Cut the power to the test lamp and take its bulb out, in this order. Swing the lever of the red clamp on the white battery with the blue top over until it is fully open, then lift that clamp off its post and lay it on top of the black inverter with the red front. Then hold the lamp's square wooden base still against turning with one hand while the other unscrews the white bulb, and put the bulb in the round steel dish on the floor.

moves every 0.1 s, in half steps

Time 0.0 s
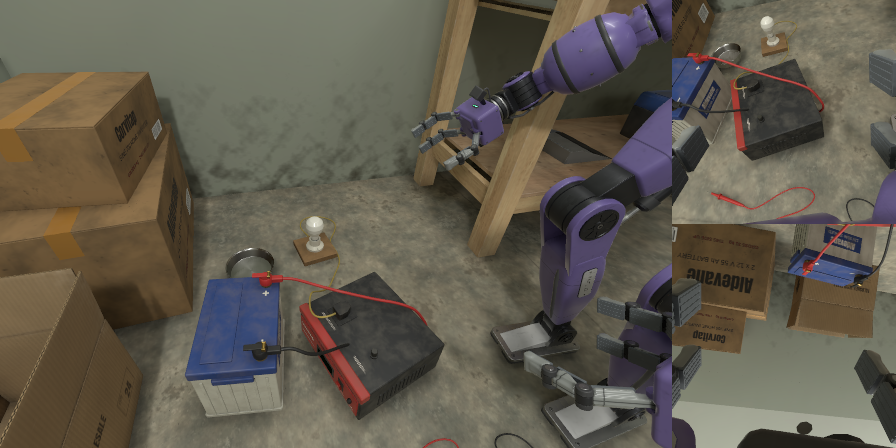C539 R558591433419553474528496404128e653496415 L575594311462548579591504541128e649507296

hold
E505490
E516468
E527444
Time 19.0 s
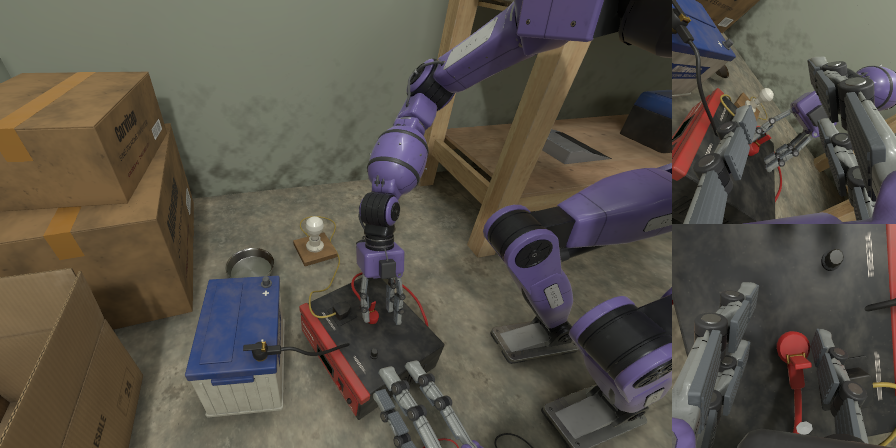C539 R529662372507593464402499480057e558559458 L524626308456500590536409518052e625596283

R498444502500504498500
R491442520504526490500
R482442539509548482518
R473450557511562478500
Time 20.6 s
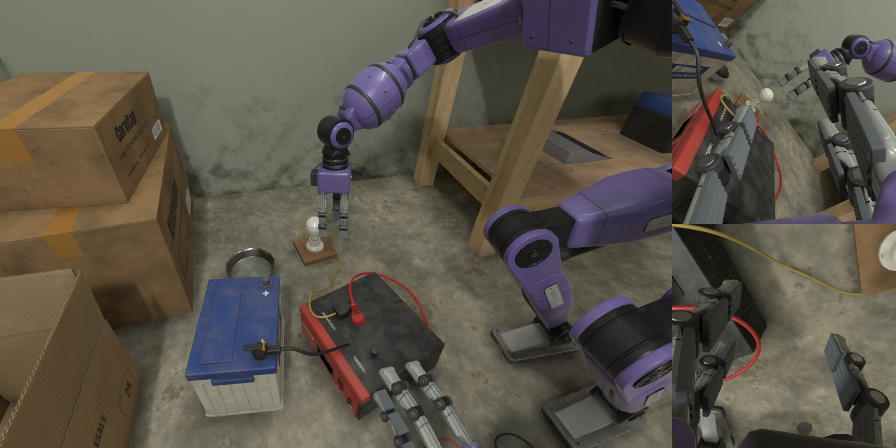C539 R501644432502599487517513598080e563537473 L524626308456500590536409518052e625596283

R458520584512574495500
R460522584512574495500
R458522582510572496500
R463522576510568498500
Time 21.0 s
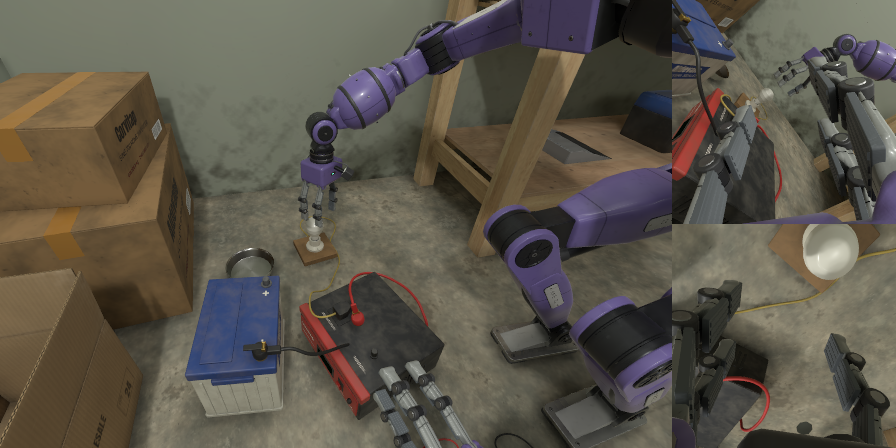C539 R492648451501600494568504573080e561543470 L524626308456500590536409518052e625596283

R467520571510562500500
R474514555508548500500
R480510539508534502500
R489506520506516502500
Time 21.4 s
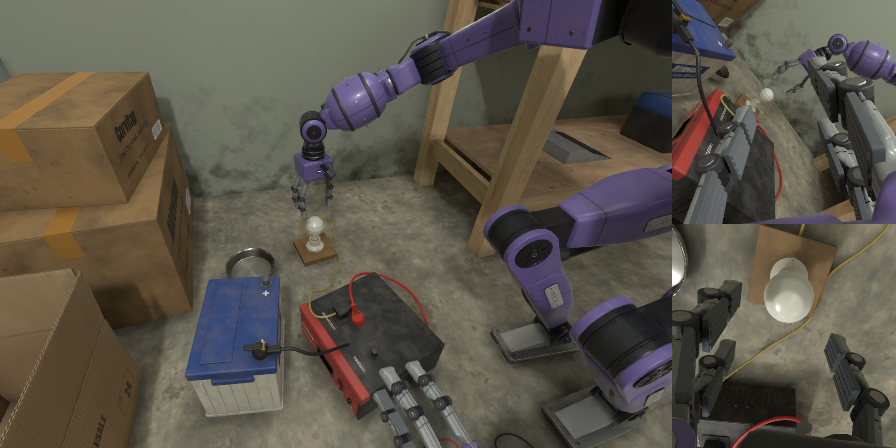C539 R486652463500600499591500542080e559547466 L524626308456501590536409518052e625596283

hold
R498500500500500500500
hold
R500500500
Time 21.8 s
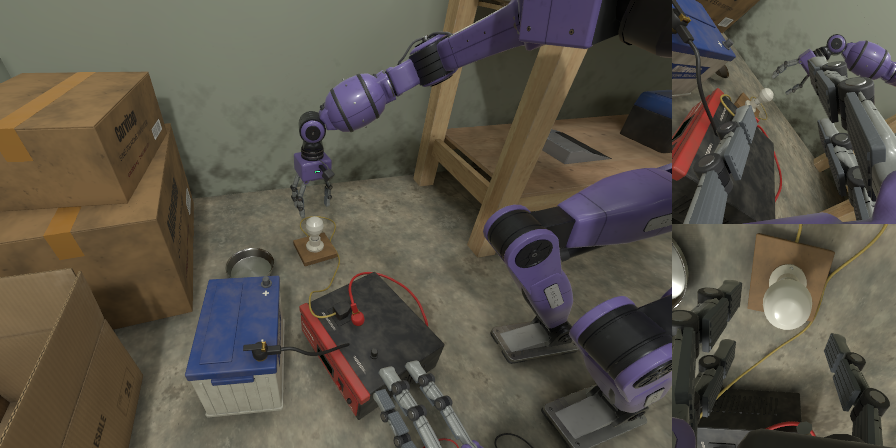C539 R485652464500600500592500540080e558548466 L524626308456500590536409518052e625596283

R502502500
R502520502e496506494
R504542502
R506554500
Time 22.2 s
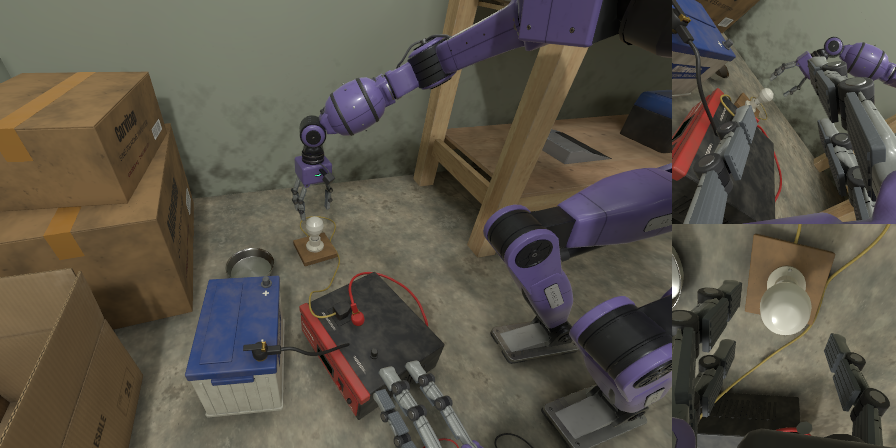C539 R486655464500600500592500540080e557550464 L524625308456500590536409518052e625596283

R506556500
R504554502
R500550502
R500542500
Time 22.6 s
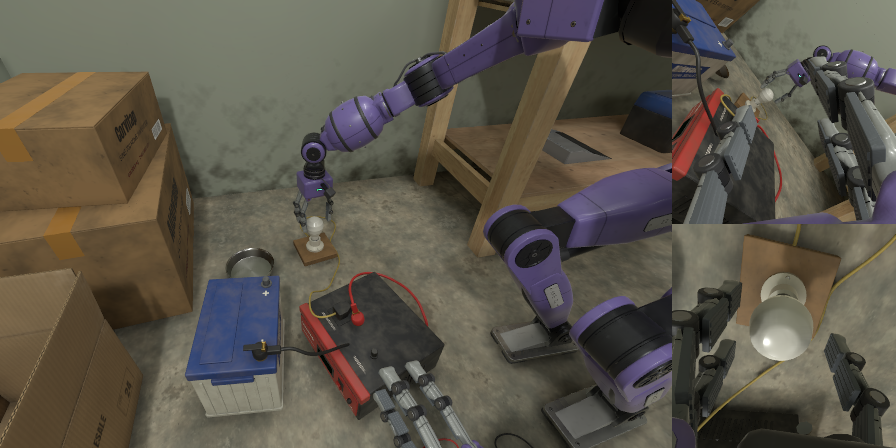C539 R487669464500600499592500540080e555558457 L524626308456501590536409518052e625596283

R500534498
R500520500
hold
R500500500
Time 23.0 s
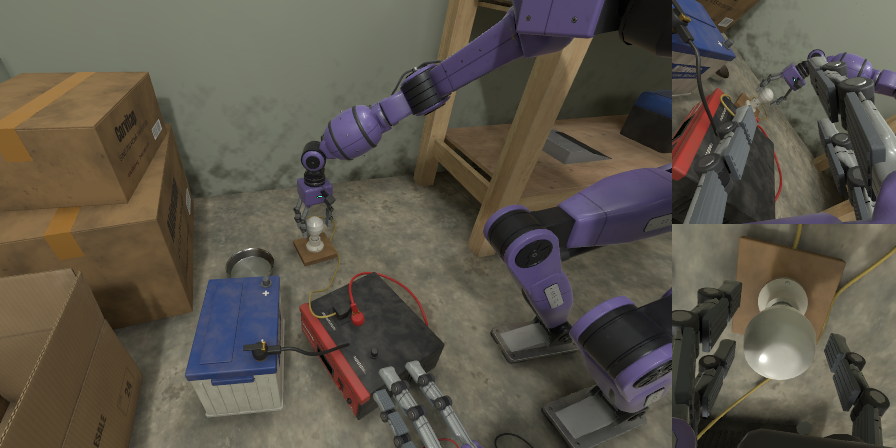C539 R487673464500600499592500540080e554561454 L524626308456501590536409518052e625596283

R500500500502498500462
hold
R500500500500500500500
hold
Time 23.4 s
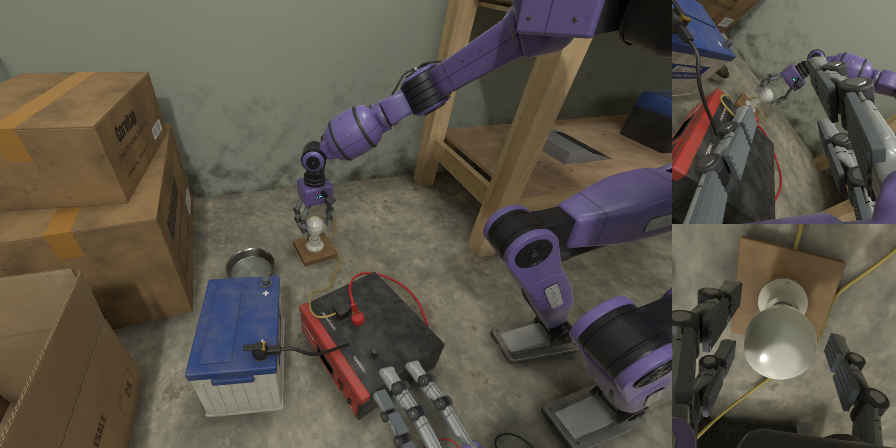C539 R487673464500600500591500541077e554561454 L524626308456500590536409518052e625596283

hold
hold
hold
hold
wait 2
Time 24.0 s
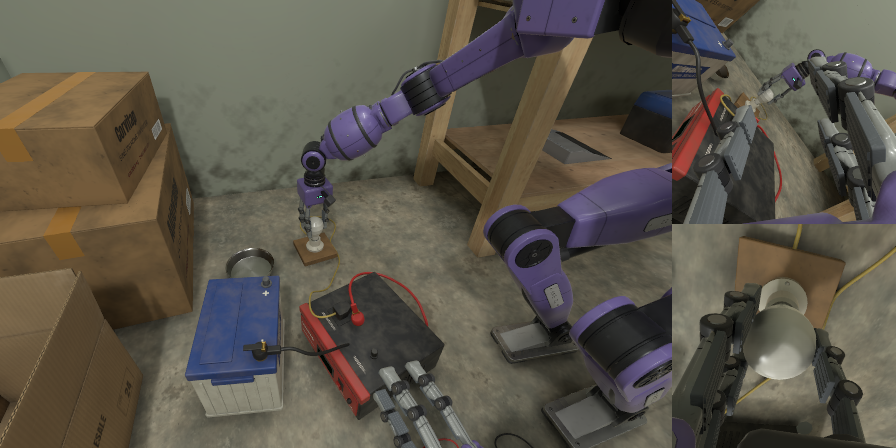C539 R487673464500600500591500541050e554561454 L524626308456500590536409518052e625596283

R500480500 L498502508
R500458500 L493502518
R500444498500500502500 L491502524
R500438490498500504500 L491504528
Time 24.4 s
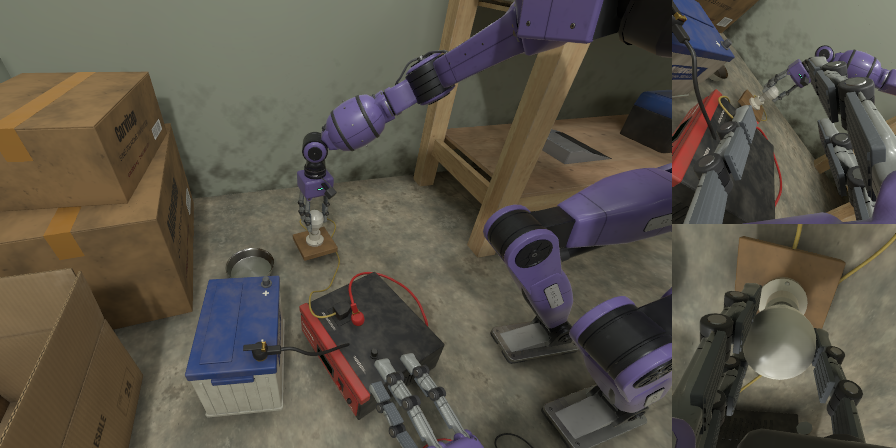C539 R487665463499600500591501541050e557557459 L523626312456500590536409518052e624596284

R505432478496500506500 L489506532
R508426464496500508500e528442547 L486506537
R510422456496500508500 L484506541500502500500
R510420452494500508500 L484508545
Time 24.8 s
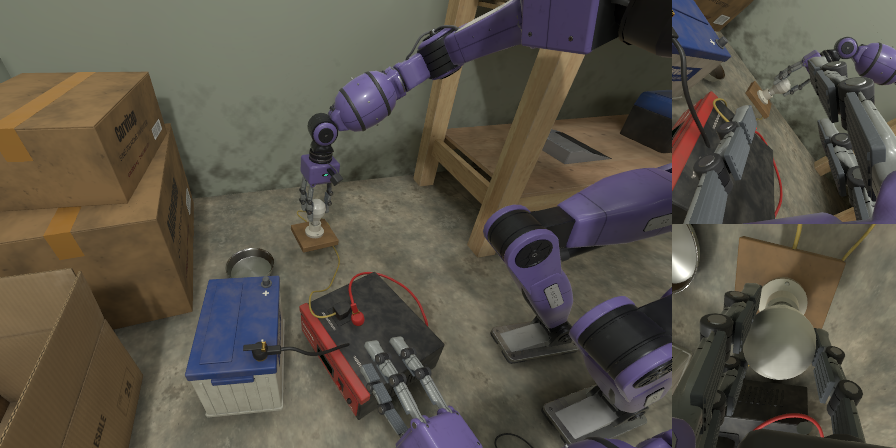C539 R489648455492600498591508541050e563544469 L520627321457500590537409518052e622596288

R508422450494500510500 L484510545
R510426448494500510500 L484510547
R510432444494500510500 L484510545
R511438440496500510500 L484510545500502500500
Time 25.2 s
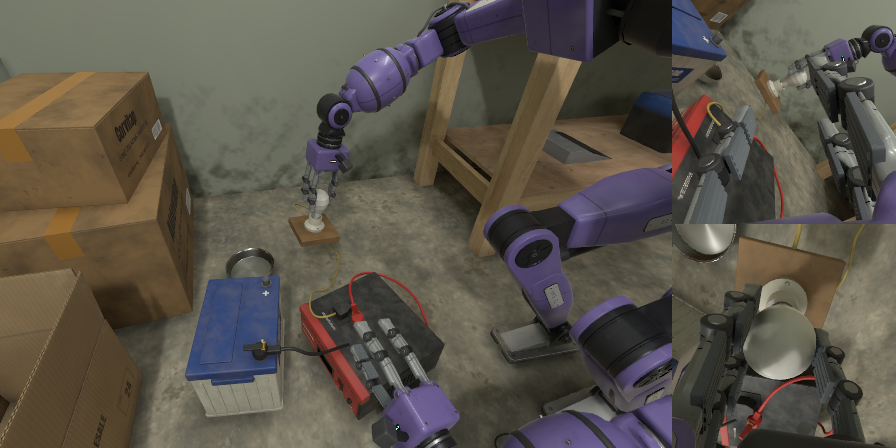C539 R491633443485599494590517540050e569533476 L516630331457500590537409517052e619597293

R513446435496500510500 L484512545e484502509
R515454429494500510500 L484512545e486500499
R517460425494500510500 L484514543e486500493
R518466421494500510500 L484514543e480502491
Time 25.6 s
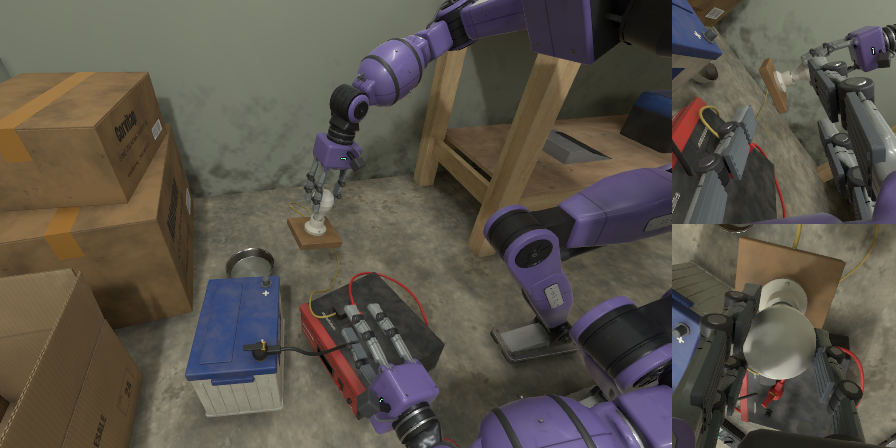C539 R495623427477597491589525539050e572530478 L512633341458500591537409517052e615597294

R518472417494500510500 L484516543500500502500e480500491
R518476413494498510500 L486516541e478500495
R520476411494498510500 L486514537498502500500e478500501
R520476411493500512500 L489512534e480500501
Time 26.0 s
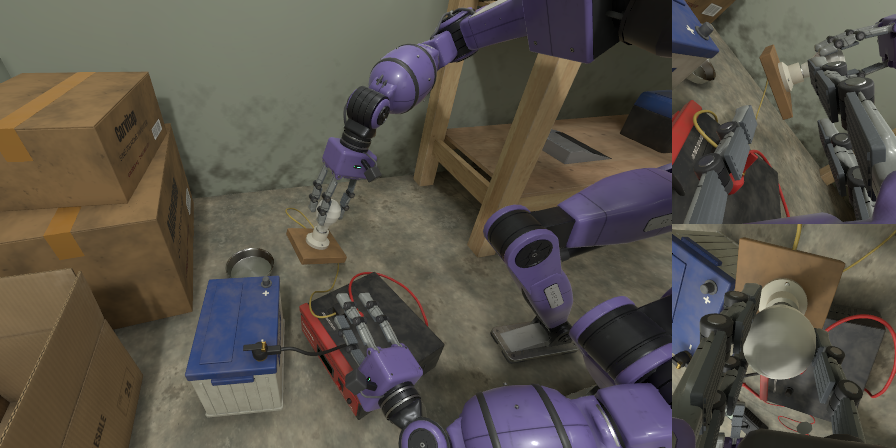C539 R499618408469594488586533538050e573536476 L509636350459500591538409517052e610597293

R520478415494500510500 L491510530e482500499
R518480419494498510500 L491508524e484500499
R515482435494498508500 L493508518500500500500e486500497
R512486452494500506500 L495506514e490500496
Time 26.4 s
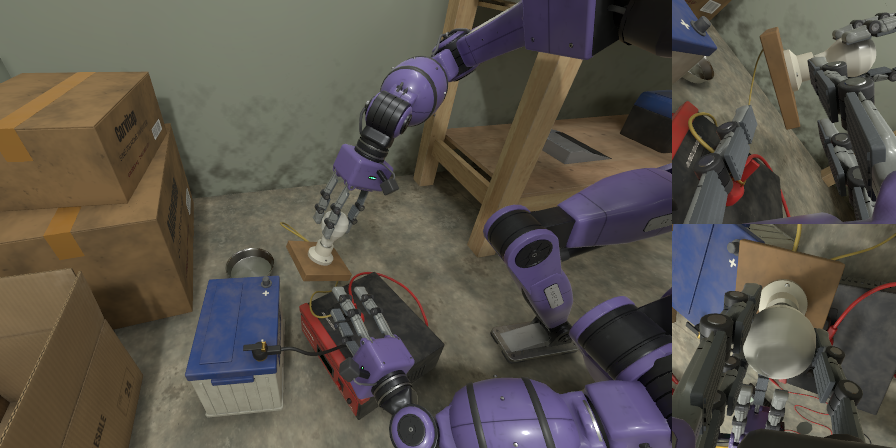C539 R503614392463592484584540537050e573546471 L507638355459499591538409516052e606597293

R505492474 L496502508
hold
hold
hold
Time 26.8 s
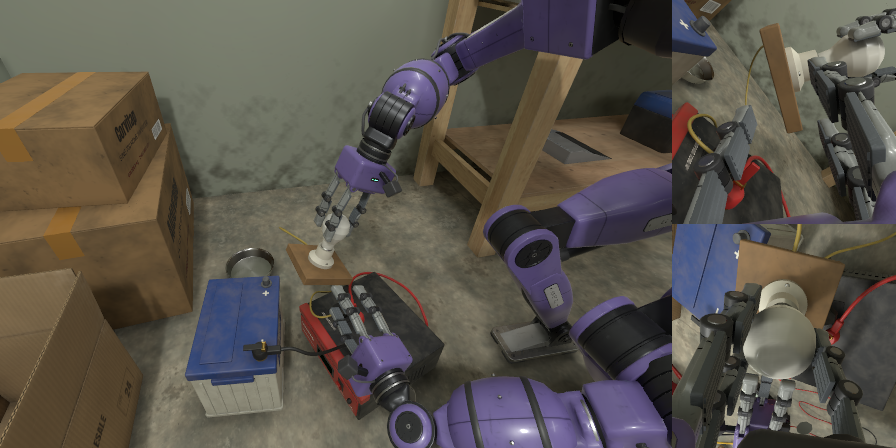C539 R503614390463591483584541537050e572548470 L507638356459500591538409517052e605597293

hold
hold
hold
hold
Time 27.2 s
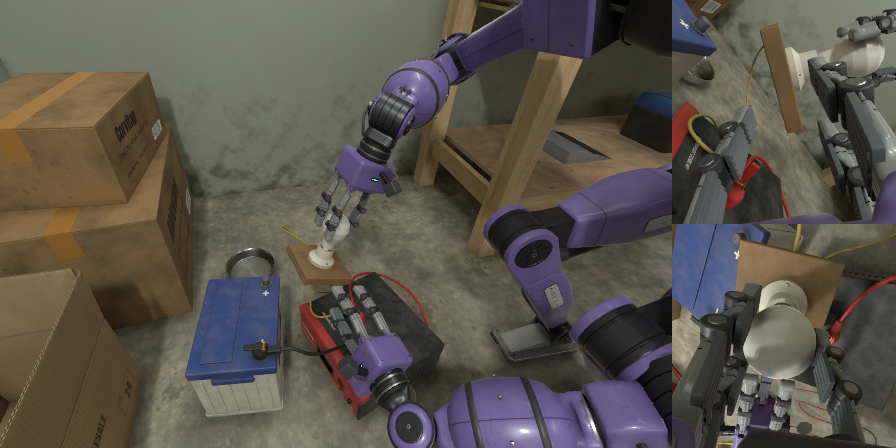C539 R503614390463591483584541537050e572548470 L507638356459500591538409517052e605597293

hold
hold
L493500516500500500492e490498500
L485500533e480498505
L480500545e472498505
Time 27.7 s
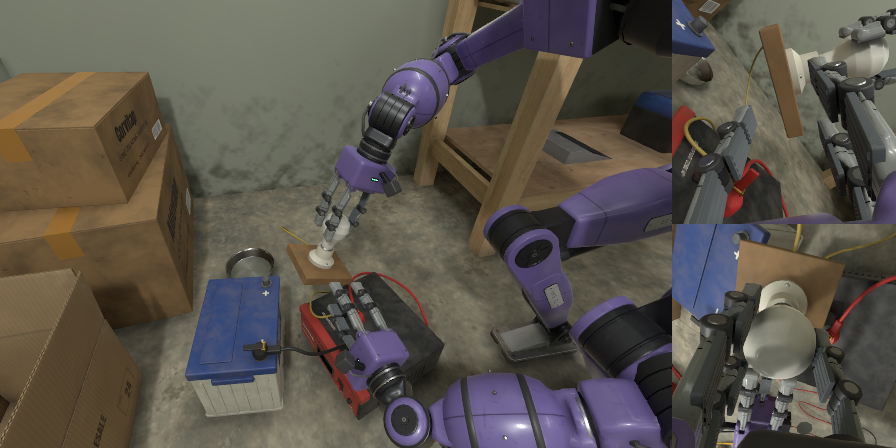C539 R503614390463591483584541537050e573548470 L505638360459500591538409517052e603597293

L478498551e468496501
L478500549e468494503
L480500543e471496511
L484500535e475496511
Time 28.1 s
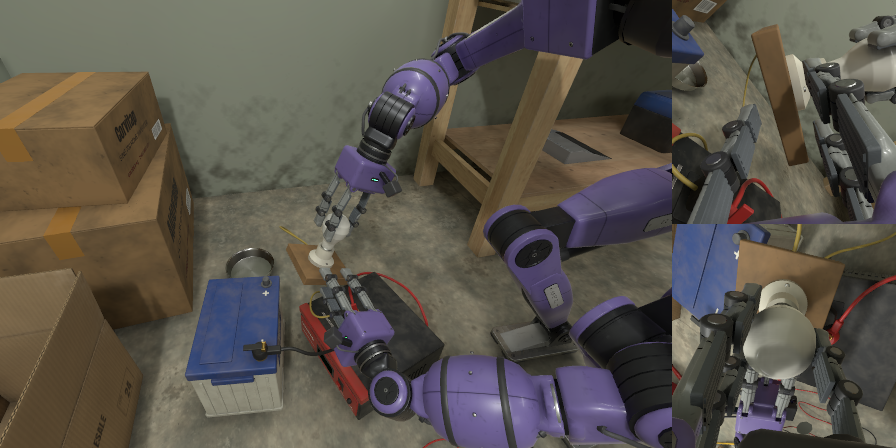C539 R503614390463591483584541537050e572548470 L500638370459499591538409516044e596596295

L489500530e482496509
L493500516
L498500506
hold
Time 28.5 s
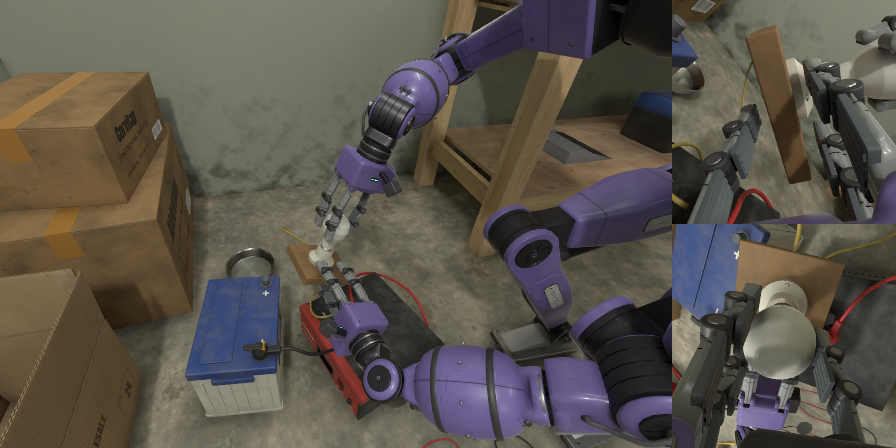C539 R503614390463591483584541537050e573548470 L499638374459500591538409517044e593595296

L500498500500500500460
L500498500500500500460
L500500500500500500460
hold
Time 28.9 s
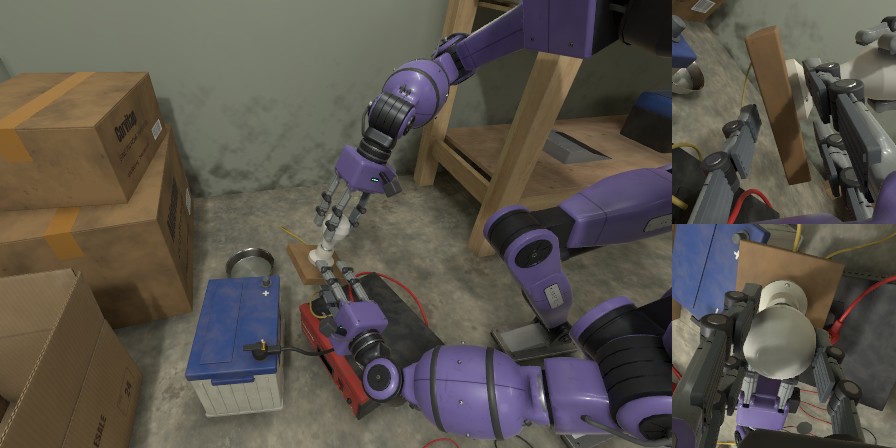C539 R503614390463591483584541537050e572548470 L499638374459500591538409517043e593595296

L500500500500500500460
L500500500500500500470
L502500498
hold
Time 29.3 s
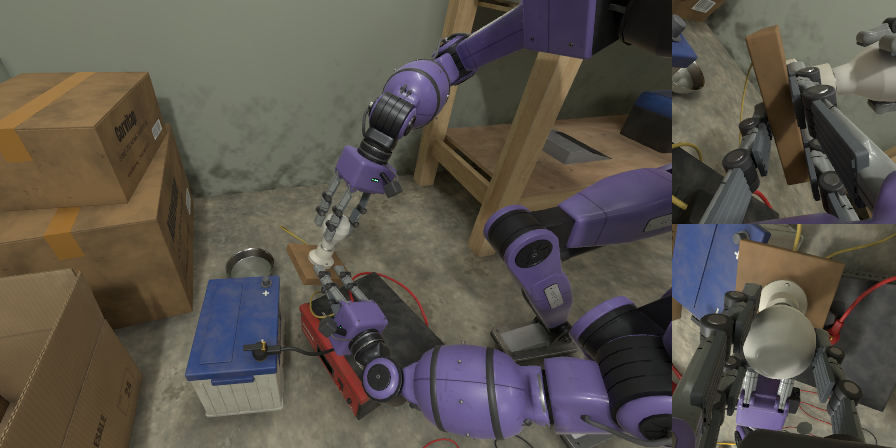C539 R503614390463591483583541537050e573548470 L499638374459500591537409517020e593595296

hold
hold
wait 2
R500498502518458509500
R500496502533418515500
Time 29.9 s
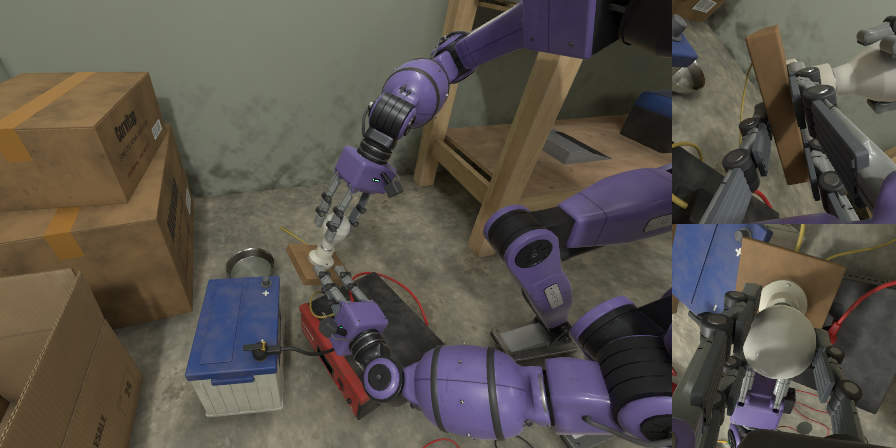C539 R503614390463591483581541541050e571545471 L499638374459500591537409517020e593595296

R498496502539406518500e433414515
R500496502541404518500
R500496504541404518500
R500496504541406518500
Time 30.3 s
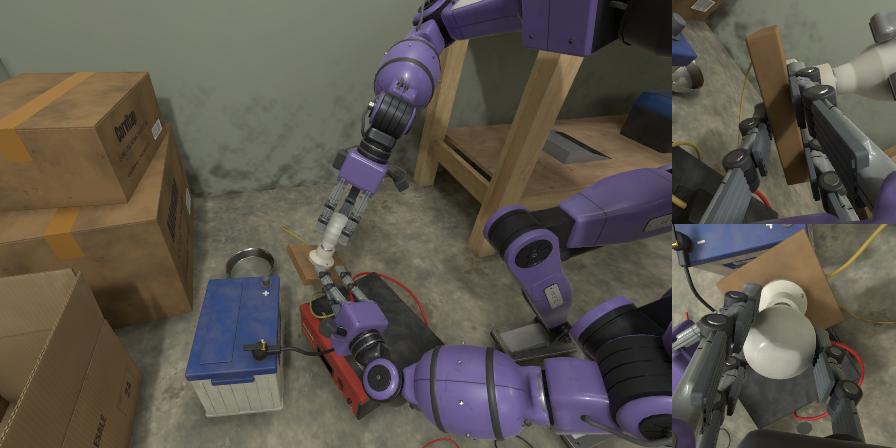C539 R503613390462591482515525596050e558527474 L499638374459499591537408516020e593595296

R498496502541406518500
R498498502543406518500
R498498502543406518500
R498496502543406520500
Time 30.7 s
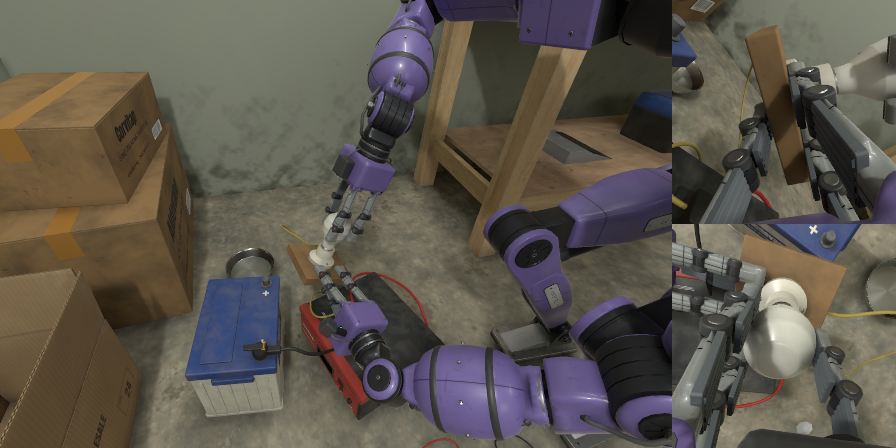C539 R502613390463591482445494583050e549517472 L499638374459499591537409516020e593595296

R498496502543406520500
R498498502541406520500
R498498500541406520500
R498498500541404520500
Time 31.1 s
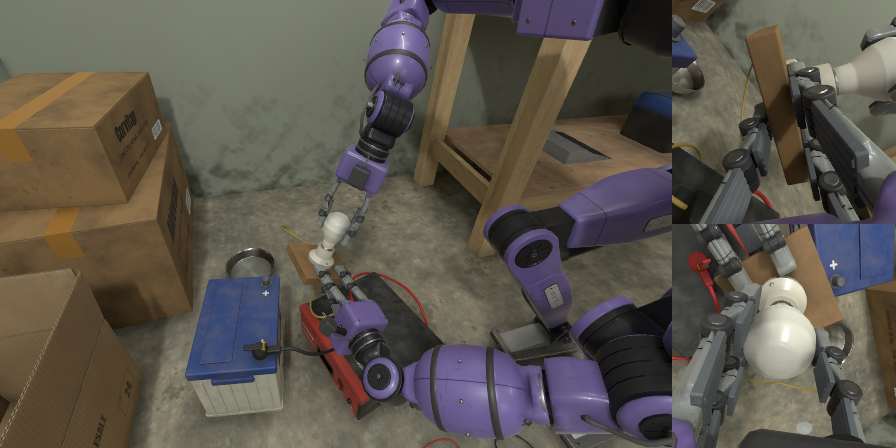C539 R502613390463591482409469529050e544512470 L499638374459500591537409517020e593595296

R500496500541404520500
R500498500539406520500
R500498500539406520500
R500498500541406518500
